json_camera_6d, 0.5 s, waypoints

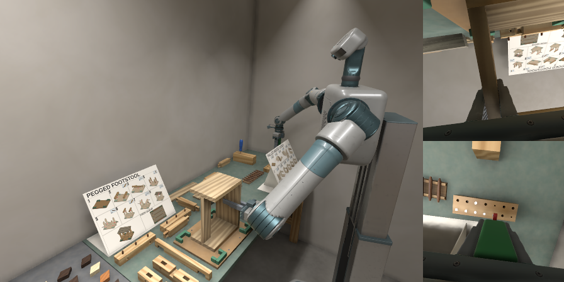R 533 84 1979, -2 95 31, 60 -24 77, 42. L 78 306 1253, -80 -20 57, -60 24 -76, 18. Base. Camera 823, 1 -95 -31
{"right": {"position": [0.533, 0.084, 1.979], "rotation": [-0.802, -0.197, 0.563, 0.596, -0.239, 0.766], "gripper": 0.042}, "left": {"position": [0.078, 0.306, 1.253], "rotation": [-0.014, 0.951, 0.309, -0.601, 0.239, -0.763], "gripper": 0.018}, "base": [0.000, 0.000, 0.000]}

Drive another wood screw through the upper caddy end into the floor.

{"right": {"position": [0.537, 0.085, 1.980], "rotation": [-0.802, -0.197, 0.563, 0.597, -0.239, 0.766], "gripper": 0.032}, "left": {"position": [0.078, 0.306, 1.254], "rotation": [-0.008, 0.952, 0.306, -0.604, 0.239, -0.760], "gripper": 0.000}, "base": [0.000, 0.000, 0.000]}
